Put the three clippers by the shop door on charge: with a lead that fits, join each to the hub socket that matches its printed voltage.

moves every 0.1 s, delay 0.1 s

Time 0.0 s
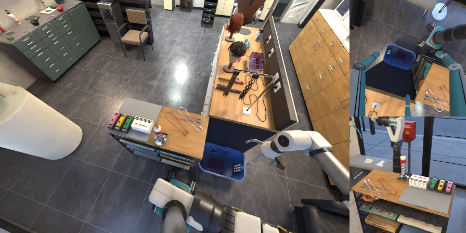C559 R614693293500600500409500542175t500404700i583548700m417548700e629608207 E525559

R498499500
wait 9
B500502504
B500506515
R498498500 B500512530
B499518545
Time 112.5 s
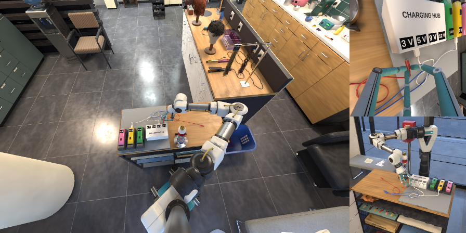C560 R474743380451587494427462557006t500491698i512507699m496500698e591659344 E458560

hold
hold
hold
hold
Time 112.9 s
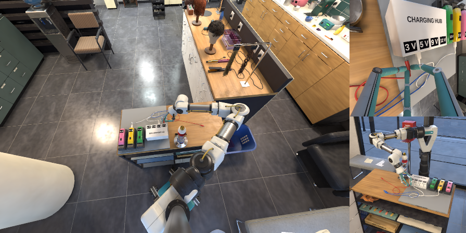C560 R475743379450586494427462556006t500491698i513507699m496500698e591659344 E458560

R499499496
R499499495499501500500
R500499493498502499500t501505499i485492494
R500499492498503499500
R500499491
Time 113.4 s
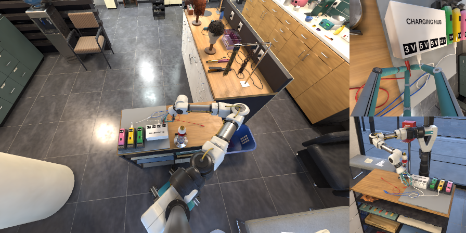C560 R475744377451587493428463558006t500491699i512507699m496500698e591659343 E458560

R501499492
R501499493
R501499494
R500499494i485490494m516497494
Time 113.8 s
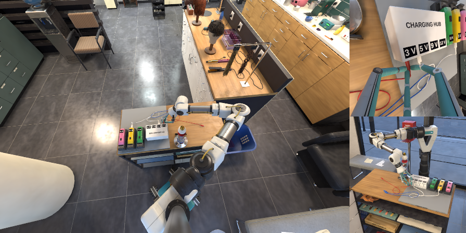C560 R475744375451587494428463559006t500492698i512508699m495501698e592659343 E458560

Rt501506498i483488493m518496492
Rt501507498i482487492m520495491
hold
Ri483487492
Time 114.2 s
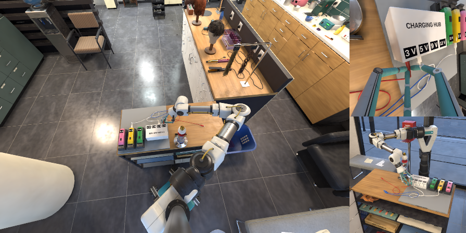C560 R475743375451587494428463559005t500493698i512508699m495501698e592658342 E458560

R499499496
R499499498
R499499500
R498500501
R498501501
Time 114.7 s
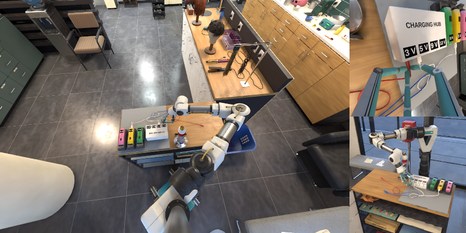C560 R475744376451587493428464559005t500492699i512508699m496501698e591659343 E458560

Rt501505498i485490494m517497493
hold
hold
Rt501506498i482490493m517496493
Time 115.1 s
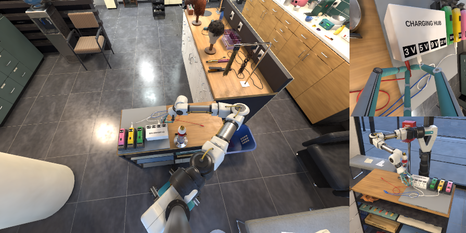C560 R474744376451587493428464559005t500492699i513507700m496501698e591659343 E458560

R500498497
R500498496t501506498i481490492m518496492
R500499494
R500499494
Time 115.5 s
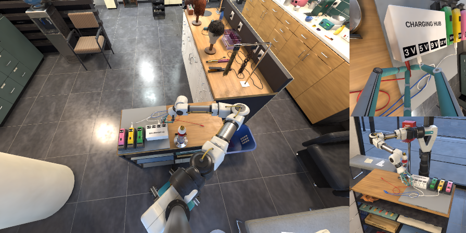C560 R474744376451587493428464559005t500492698i512508699m496501698e591659343 E458560

hold
R500499495t501506498i482488492m520495491
hold
hold
R499499497
